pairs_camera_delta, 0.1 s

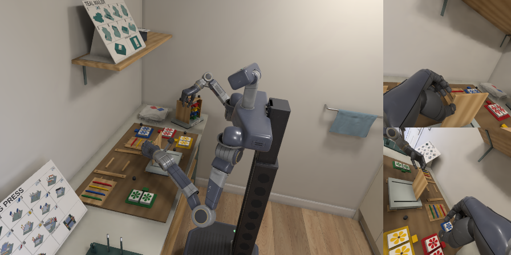R -37 -146 1817, -30 90 33, -78 -3 -63, 10, tips 15 29 125, 15 64 125, 6 43 75, -10 40 66, -21 39 60. L -213 101 1517, 1 -2 100, 91 42 0, 25, tips 15 -27 125, 21 -67 125, 4 -66 125, -13 -67 122, -27 -69 109. Base. Camera 1024, 9 -87 -48

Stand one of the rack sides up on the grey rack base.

R: position x=+0 y=+0 z=+0 grip=-1 thumb thumb_x=+0 thumb_y=+0 thumb_z=+0 index index_x=+0 index_y=+0 index_z=+1 middle middle_x=+0 middle_y=+0 middle_z=+0 ring ring_x=+0 ring_y=+0 ring_z=+0 little little_x=+0 little_y=+0 little_z=+0 | L: position x=+0 y=+0 z=-19 rotation rx=+0.0 ry=+0.1 rz=+0.0 grip=+1 thumb thumb_x=+0 thumb_y=+0 thumb_z=+0 index index_x=+0 index_y=+0 index_z=+0 middle middle_x=+0 middle_y=+0 middle_z=+0 ring ring_x=+0 ring_y=+0 ring_z=+0 little little_x=+0 little_y=+0 little_z=+0 | base forward=+0 left=+0 turn_left=+0.0
